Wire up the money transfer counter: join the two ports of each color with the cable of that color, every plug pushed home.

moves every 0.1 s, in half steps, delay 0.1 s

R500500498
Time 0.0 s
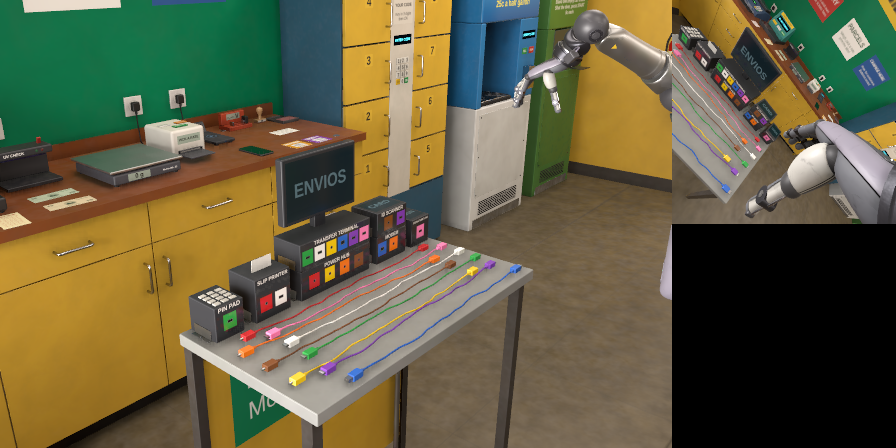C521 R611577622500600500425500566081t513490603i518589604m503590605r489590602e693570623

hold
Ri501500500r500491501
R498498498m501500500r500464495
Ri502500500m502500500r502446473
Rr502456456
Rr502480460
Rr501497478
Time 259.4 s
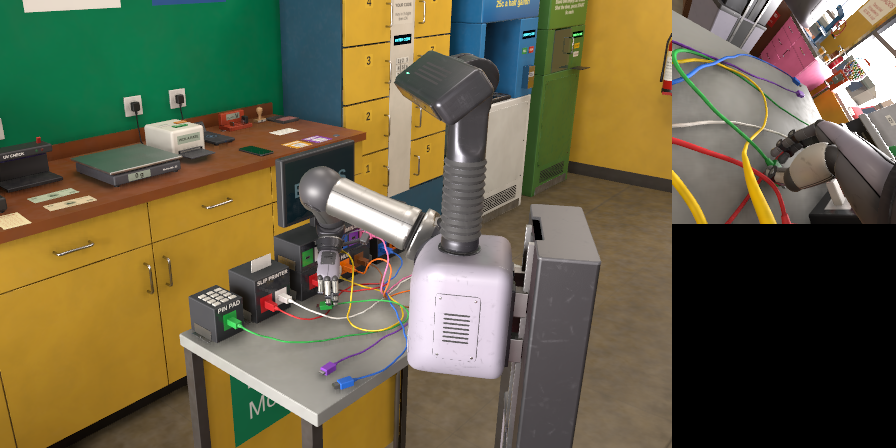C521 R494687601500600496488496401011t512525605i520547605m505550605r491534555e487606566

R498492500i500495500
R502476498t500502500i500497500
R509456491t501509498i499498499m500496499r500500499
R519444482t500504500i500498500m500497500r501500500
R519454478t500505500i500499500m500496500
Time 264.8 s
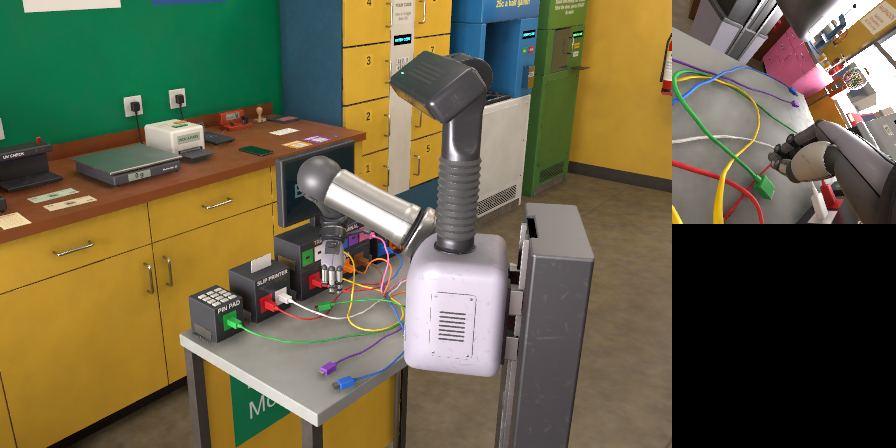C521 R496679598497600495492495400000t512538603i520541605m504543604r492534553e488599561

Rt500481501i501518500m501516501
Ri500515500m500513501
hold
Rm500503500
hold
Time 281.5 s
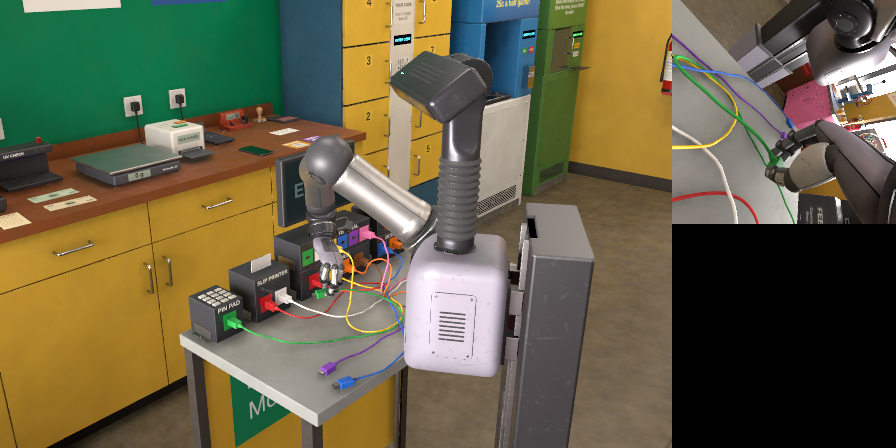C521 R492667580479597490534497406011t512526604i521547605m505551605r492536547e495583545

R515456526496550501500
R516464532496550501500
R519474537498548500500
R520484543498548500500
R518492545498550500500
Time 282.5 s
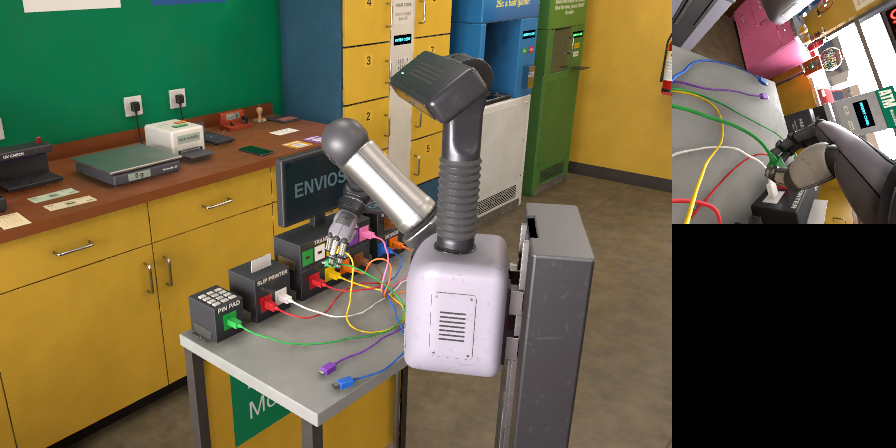C521 R496660598475597503462493408011t512526604i521547605m505551605r492536547e501580558

R466518540500540502500
R463518537500532500500
R470514526
hold
hold
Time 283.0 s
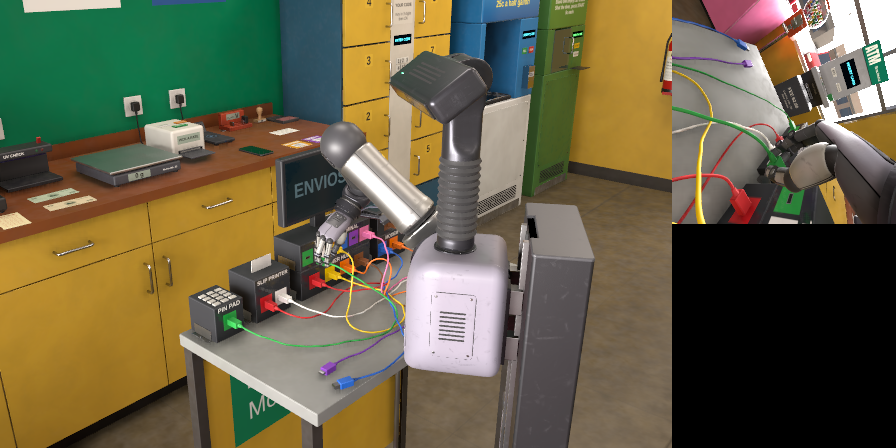C521 R490664605476597508441492420011t512526604i521547605m505551605r492536547e500583562

hold
R500498498
hold
R494498501502502498500
R487500508509504495500
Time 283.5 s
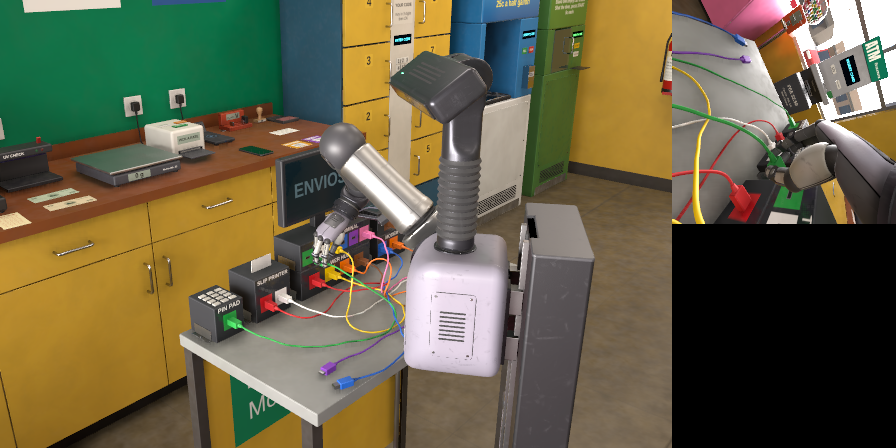C521 R489664606476597509440493420011t512526604i521547605m505551605r492536547e500583562

R480500511511504493500
R480500513t503513496i498494498r500501500
R484500512505500497500
R488500513502498498500
R490498511502494500500
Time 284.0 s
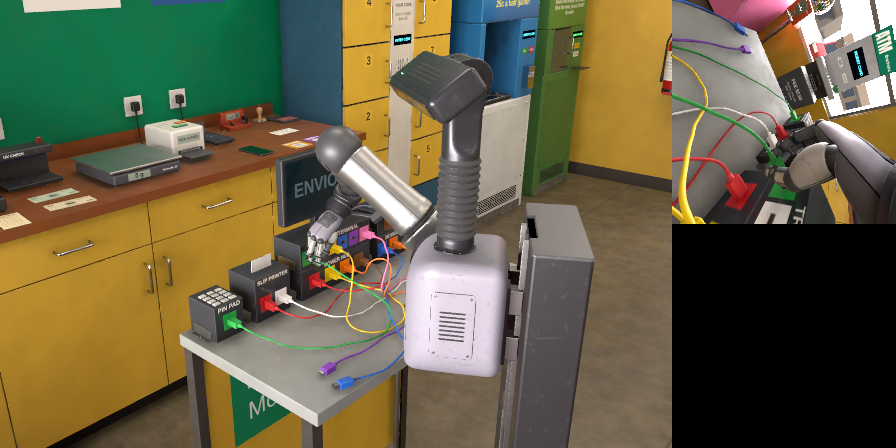C521 R486664609479597514439498421011t513526604i520547606m505551605r492536547e498584560

R488498511500490500500
R490498513500490502500t500514496i498491497m499492497
Rt499516495i498489496
R492500511502496502500t498516494i497487495m499490496
Rm500490495
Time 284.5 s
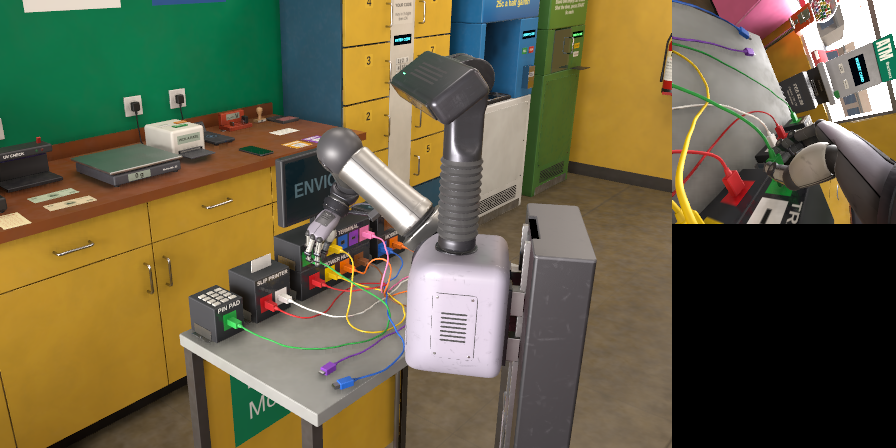C521 R485664610478597512443498418010t517528604i522550606m505551605r492537547e498586563

Rt497515495i496487495
R493500507502500500500t496515495i496488495
hold
R500500500502506500500
R507500493502510500500t495514495
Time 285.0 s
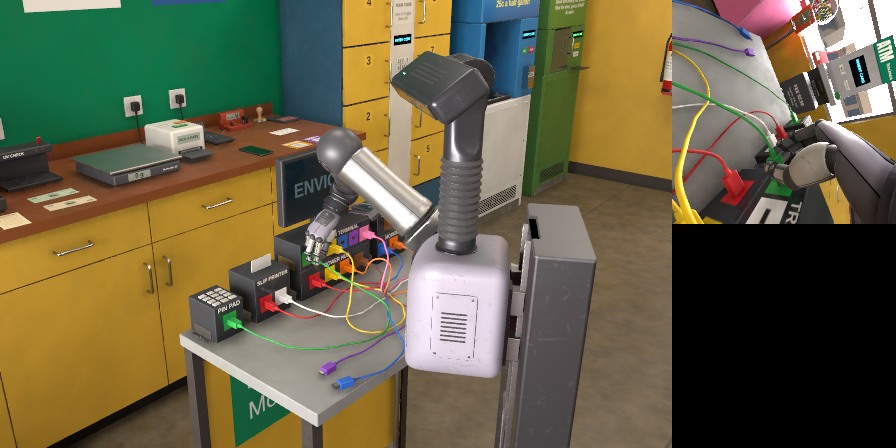C521 R485664610479597512444498417010t517528604i521551606m505551605r492537547e498586563

R512500487502510500500
R515500482500508500500t496515494i498487495
R513498482t498514495i499490497m500492497
Rt499512496i499493498m500493497
Rt501513496i499495498
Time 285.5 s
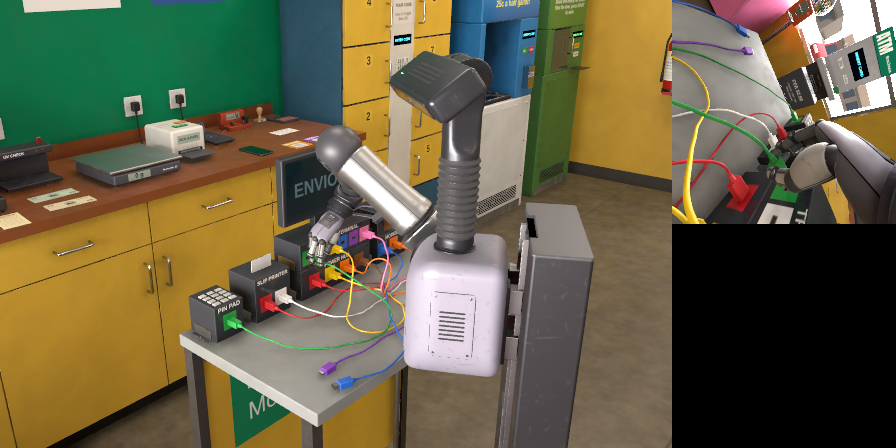C521 R487664608479597514439498421011t511525604i521546605m505551605r492537547e498584560

hold
hold
R495498505493506495500
R488498511487512492500
R486500514489510492500
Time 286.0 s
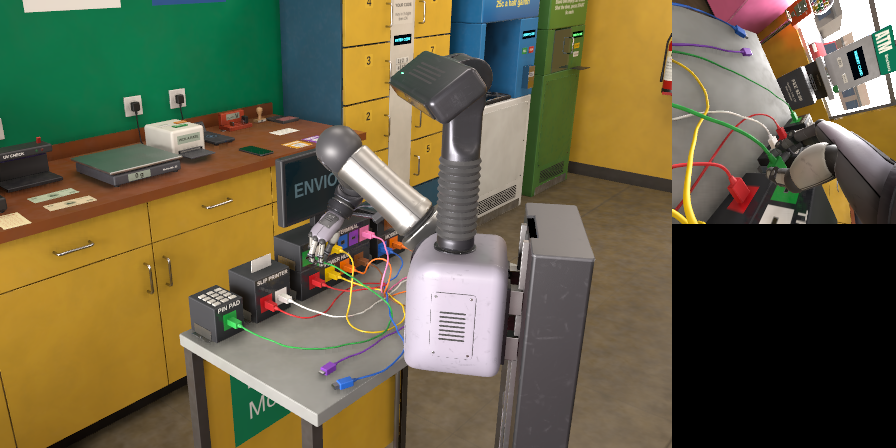C521 R487664608481597512438498422011t511525604i521546605m506551605r492537547e498584560

R486500514493502495500t503514496
R488498513498494500500
R488498513500490500500i498494498m499492497
R490500513502492500500t501515495i497492497m499491496
Rt500516494i497490496m499490495
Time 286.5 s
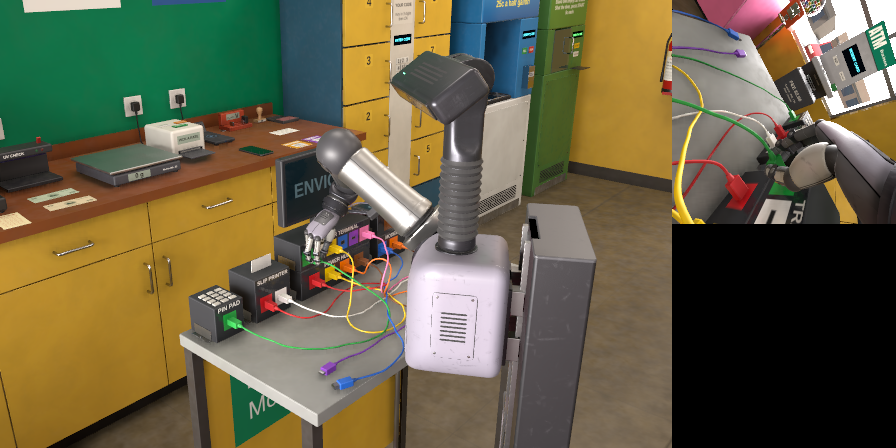C521 R485664610484598508438496422011t514527604i522548606m506552605r492537547e498586563

Rt499516494i496489496m499489495
hold
hold
hold
hold
